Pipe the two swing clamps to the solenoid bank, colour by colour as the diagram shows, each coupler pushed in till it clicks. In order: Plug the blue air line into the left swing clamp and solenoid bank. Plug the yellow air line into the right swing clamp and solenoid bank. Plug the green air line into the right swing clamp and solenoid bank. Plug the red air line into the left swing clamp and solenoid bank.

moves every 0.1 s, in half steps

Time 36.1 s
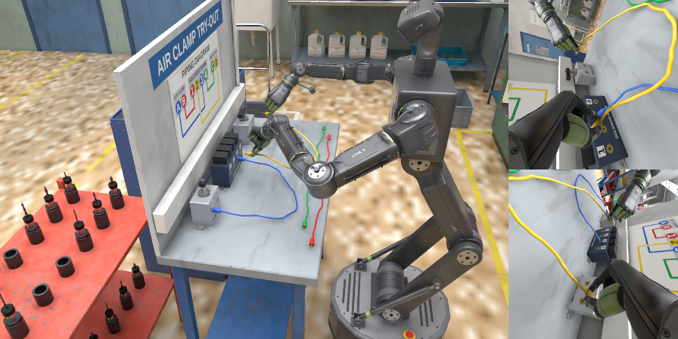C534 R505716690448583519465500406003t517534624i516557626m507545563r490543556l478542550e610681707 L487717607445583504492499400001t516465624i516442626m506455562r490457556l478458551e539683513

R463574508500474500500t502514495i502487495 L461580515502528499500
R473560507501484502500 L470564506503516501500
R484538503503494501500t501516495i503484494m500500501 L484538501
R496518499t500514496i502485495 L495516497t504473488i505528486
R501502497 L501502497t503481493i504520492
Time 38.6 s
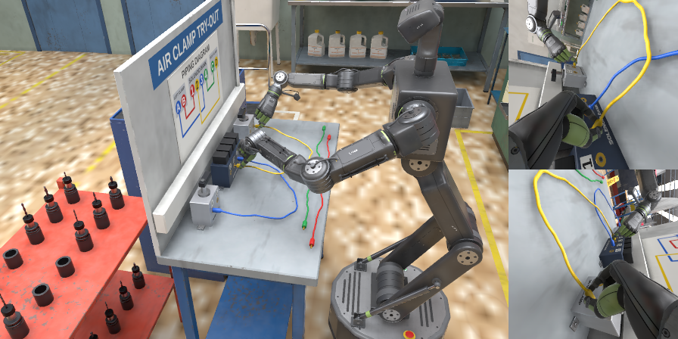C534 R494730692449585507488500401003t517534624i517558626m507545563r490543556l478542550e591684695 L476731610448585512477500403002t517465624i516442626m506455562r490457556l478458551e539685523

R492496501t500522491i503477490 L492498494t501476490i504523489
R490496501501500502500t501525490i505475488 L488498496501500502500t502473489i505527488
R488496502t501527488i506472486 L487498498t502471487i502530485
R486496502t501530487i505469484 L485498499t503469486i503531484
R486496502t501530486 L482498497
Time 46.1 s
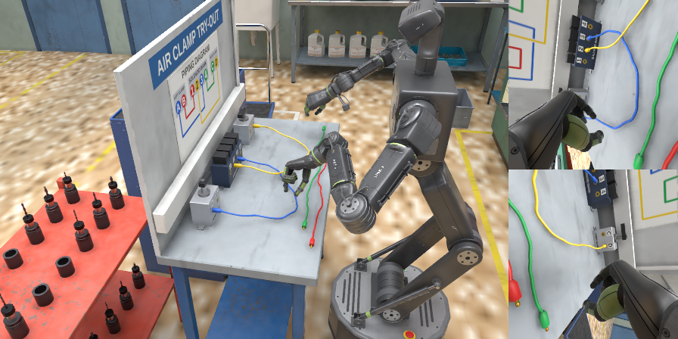C534 R554721699489583555402500480014t515527624i515567625m506543574r490540566l478540559e646660716 L522722551468583454581500442014t515473624i515433625m506456574r490460566l479460559e560692484

R552514506501536502500 L538516441498466501500
R551522507502534499500 L536522444498466501500
R546526506502534499500 L534526449498468501500
R533526504502534499500 L524528465498468501500
R518524503502532499500 L513524481498468501500
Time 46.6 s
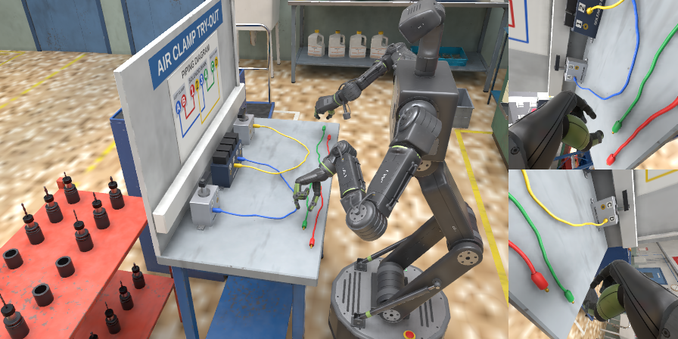C534 R566728700507582557401500513014t515527624i515567625m506543574r490540566l478540559e646664715 L531729538483582446595500470014t515473624i515433625m506456574r490460566l479460559e567696481

R506516500502520499500 L504514492500480500500
hold
R501498497500502500500
R501496497
R501498497 L501502497
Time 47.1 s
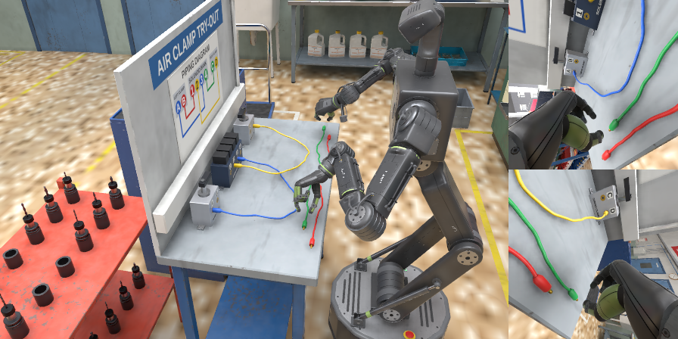C534 R567729701511582556402500519014t515527624i515567625m506543574r490540566l478540559e644669714 L531730538486582445597500475014t515473624i515433625m506456574r490460566l479460559e567698483

R503514501 L501518496
R503534503500502500500 L502534493
R503546501501504502500 L502546493
R503546501 L503548495499502503500
R502536499500502500500 L501536497
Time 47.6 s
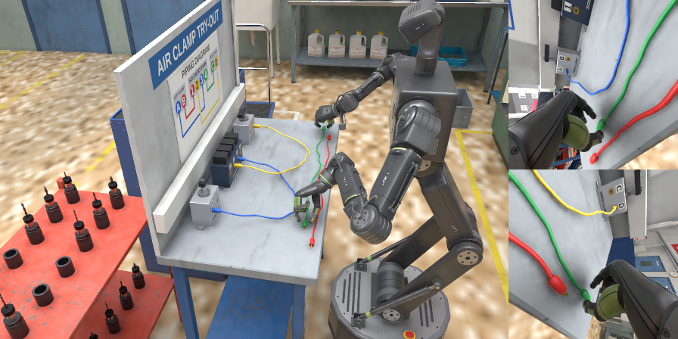C534 R567740702511582556402499521014t515527624i515567625m506543574r490540566l478540559e644674713 L531741537485582444597500475014t515473624i515433625m506456574r490460566l479460559e571700481

R501522497 L502522499500500500500e500500500
L502510499e497498499
R502500499
L501500497
hold
Rt500504500i500495500 Lt500495500i500505500
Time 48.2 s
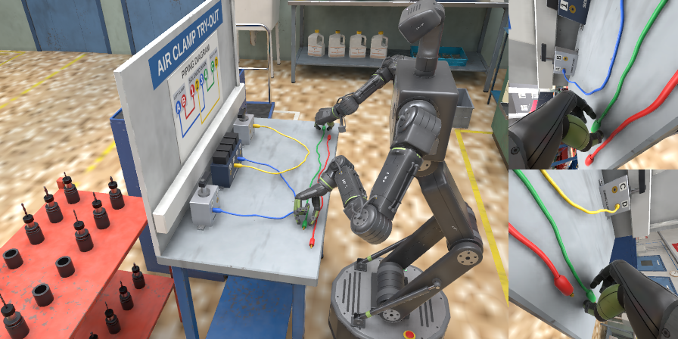C534 R567742701512582556402499521014t515527624i515567625m506543574r490540566l478540559e644676713 L531743537485582444597500475014t515473624i515433625m506456574r490460566l479460559e571700482

R501500497
Rt500504500i500495500 Li500505500
Rt500504500i500494500 Lt501496500i501506500
Ri501494500 Lt501496500i501506500
R502500499t500504500i501493499 Lt500496500i501507500
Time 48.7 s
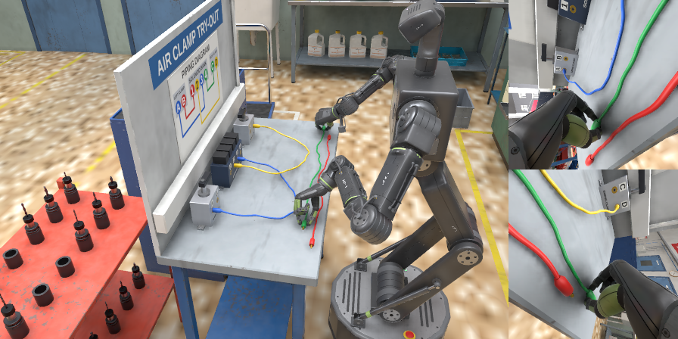C534 R567742701511582556402499521005t515532624i515561626m506544574r490540566l478540559e644677712 L531743537485582444597500475005t515467625i515438626m506456574r490460566l479460559e571700481

Rt500499500i501492499 Lt500500499i501504499
Rt501511497i502487496m500500499r500500499 Lt501489496i502514495m500500499r500500499l500500499
Rt502523491i504476490m500500497r500500497l501500498 Lt503477491i505525489m500500497r500500497l500500497
Rt504533485i506469483 Lt504468486i506531484
R503500497i505470484m500500497r500500497l501501497 L502498499m500500497r500500497
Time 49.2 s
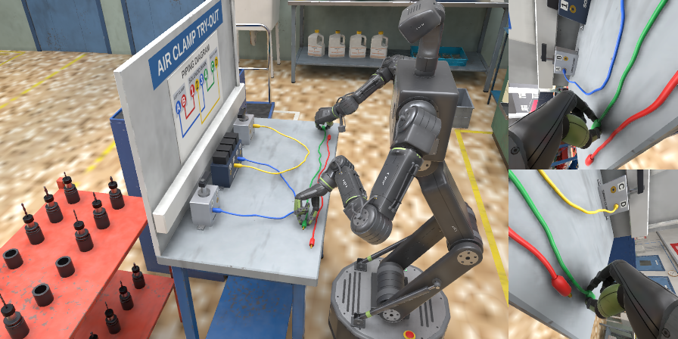C534 R567741702511582557402499521001t512534623i519557626m506544571r490540564l479540557e644676713 L531743537485582444597500475002t515466624i516442625m506456571r490460563l479460557e571700481

R502490493t506532486i502470484m500500497r500500497 L503484501t504469486m500500497r500500497l501499498
R501470496t508531486m500500497r500500497l500500498 L501468504t503473488i505527487m500500497l501499498
R498454494t508524491i503476489m500500497r500500497l500500498 L502456506t502481493i503520492m500500497r500500497l501499498
R498450494t508517495i502484494m500500497r500500497l500500498 L502452506t502487496i502514495m500500497r500500497l500500498
R498450492t507515496i501486495m500500497l500501498 L502452508m500500497l500500498e474488511
